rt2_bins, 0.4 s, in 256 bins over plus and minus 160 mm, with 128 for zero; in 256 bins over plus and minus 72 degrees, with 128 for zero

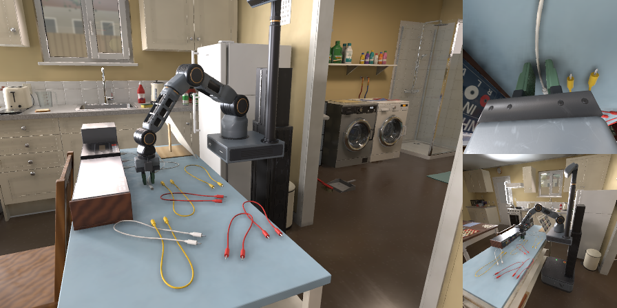R 536 189 13, 0 0 -100, -100 -2 0, 22. Base. Camera 658 1391 472, -37 -89 -28, -92 38 1

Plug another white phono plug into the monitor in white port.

0 128 139 170 133 127 132 196 128 128 128
